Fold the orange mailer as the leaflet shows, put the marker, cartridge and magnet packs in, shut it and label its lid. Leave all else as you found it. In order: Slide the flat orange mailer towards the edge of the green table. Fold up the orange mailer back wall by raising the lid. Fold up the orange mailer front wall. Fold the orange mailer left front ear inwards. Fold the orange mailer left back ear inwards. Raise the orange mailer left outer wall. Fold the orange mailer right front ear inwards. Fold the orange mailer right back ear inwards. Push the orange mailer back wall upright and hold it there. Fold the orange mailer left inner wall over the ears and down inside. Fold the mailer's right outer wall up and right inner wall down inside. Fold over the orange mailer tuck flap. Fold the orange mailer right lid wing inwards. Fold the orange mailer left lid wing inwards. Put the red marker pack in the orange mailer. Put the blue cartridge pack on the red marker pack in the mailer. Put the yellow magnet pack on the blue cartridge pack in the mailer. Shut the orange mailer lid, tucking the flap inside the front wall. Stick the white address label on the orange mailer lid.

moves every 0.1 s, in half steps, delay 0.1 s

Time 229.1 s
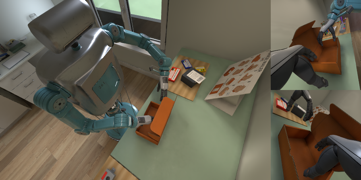C558 R493697306516599506598484510078t515500624i522594625m504593625e395678299 L517690355475593473482523596077t515499625i521407626m504407625e492650453

R521558504516518518500e526494470 L588506540480490505500
R513562502511512510500e510494463 L580508512483494503500
R505560501e499494461 L571510490488496503500
R500544500e496494474 L562510472491496501500
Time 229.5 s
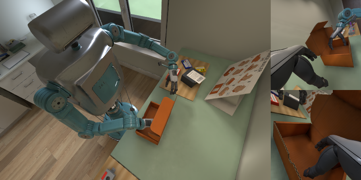C558 R498709307504599516600497495078t515500624i522594625m504593625e401677292 L535691363474587459475535590077t515499625i521407626m504407625e492651452

R500526500500500500500e497498490 L555510460491496501500
R500518500 L540510450494496501500
R500518500 L521510443496496500500
R498520501 L494506443
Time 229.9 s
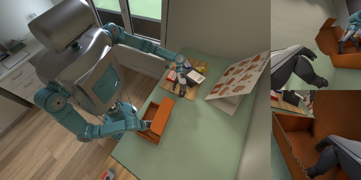C558 R498716307504599517600497494078t515500624i522594625m504593625e401677289 L546693355474584453472540587077t515499625i521407626m504407625e497654439

R497526499 L470504450
R496528500m500502500 L474502469
L490502487498500501500
Rt500503501m499504501
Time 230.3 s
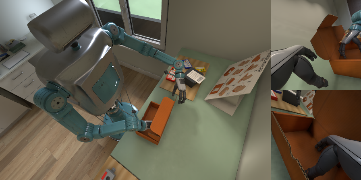C558 R499716307504599517600497494079t515498624i522594625m505591625e401676289 L542694345475584452471541587077t515499625i521407626m504407625e497656434

hold
Rt500504501m499505502
Rt500504501 L489502505501500497500
Rt500505501m499506502 L468504517500500493500
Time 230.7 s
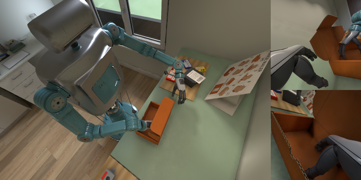C558 R499716307504599516600497494079t515498624i522594625m504591624e402676289 L542693345474583451471542586077t515499625i521407626m504407625e496656434

L452506525501502486500
Rm499507501 L445504522501504478500
Rt500505500m499507501 L446500512501506471500
Rt500506500 L447494502500506465500
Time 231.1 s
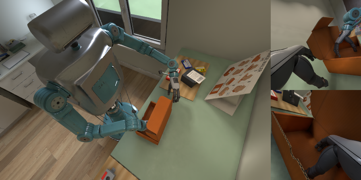C558 R498716307504599516600497494079t515499624i522594625m504591625e401676289 L534694349482586452476544587078t515499625i520407626m504407625e490658444

Rm499508501 L453490491499506463500e477494535
L460488480499508463500
Rt500506501m499508501 L467490469499508463500i502499500
Rt500507501 L472494461501508462500i503498499
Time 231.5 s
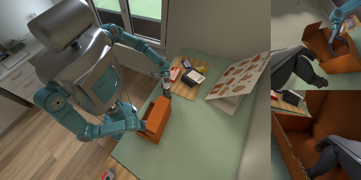C558 R498716307504599516600497494079t515499624i522594625m504592625e401676289 L525692348504588452492548587077t515499625i520408626m504407625e485657451

Rm499509501 L479496454501508462500
L486500450499506461500
Rt500507501m499509501 L497504448499506461500i501498500m500499500
L508506448501506462500i499500500
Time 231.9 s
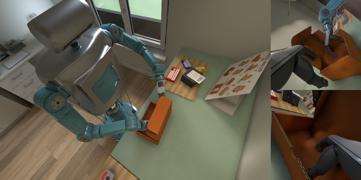C558 R498716307504599516600497494079t515499624i522594625m504592625e401676289 L521691340526583451509548587076t515499625i522407625m504409625e483660448

Rm499509501 L520510448501506462500m500497500
Rm499509501 L529512452501506462500
Rt500507501 L527510463501506471500
L518506480501502486500m500496501
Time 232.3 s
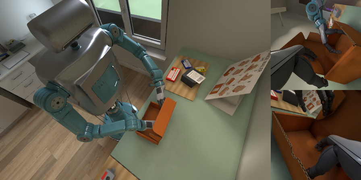C558 R498716307504599516600497494078t515500624i522594625m504593625e401676289 L524692330545573449526543586076t515499625i521407625m504409625e483664440

Rm499509501
Lm500496501
Lm500496500
Rt500507501
Rm499507500 L490502506
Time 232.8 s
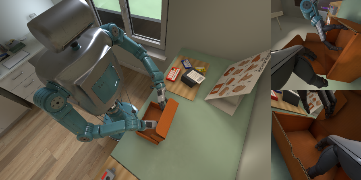C558 R498716307504599516600497494079t515500624i522594625m504595625e401676289 L526693327550570449530541586077t515499625i521407625m504407626e484664438

L463498520
L440496529501498506500
Rm499505501 L433494529503492510500
L432492523504488514500m499500500
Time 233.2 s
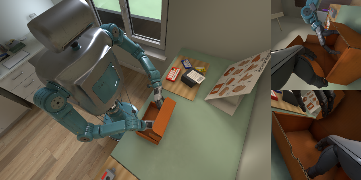C558 R498716307504599516600497494080t515500624i522594625m504596625e401676289 L519692331549571449529542586078t515499625i521407625m504405625e478666442

Rt500508501 L433492520505484520500m500502500e405532497
Rm500503501 L448494515506486517500e423524493
Rm500502501 L476498507m500502500e462512495
Rm500501501 Le492504498
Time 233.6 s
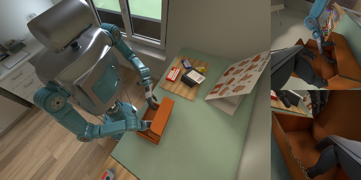C558 R498716307504599516600497494081t515500625i522594625m504597625e401676289 L505690336545578456516541590078t515499625i521407625m504405625e460672443

Rm500500501
Rm500500501
Rm500499501
Rt499509501m500498501
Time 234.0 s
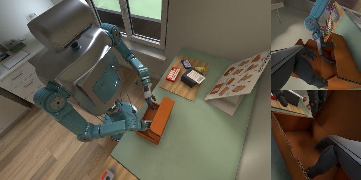C558 R498716307504599516600497494081t516499625i522594625m504597625e401676289 L504690336545578457515541590078t515499625i521407625m504406625e459672442

E508498
Rm500497500 E532494
Rt499510500 E563488
Rm500496500 E587484
L502500499 E593483
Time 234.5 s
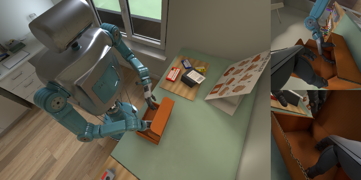C558 R499716307504599516600497494081t515499624i522594625m504596625e401676289 L504690336545578457515541590078t515499625i521407625m504406625e459672442

Rm501495501 E577486
Rt499512501 E547491
Rm501494501
hold
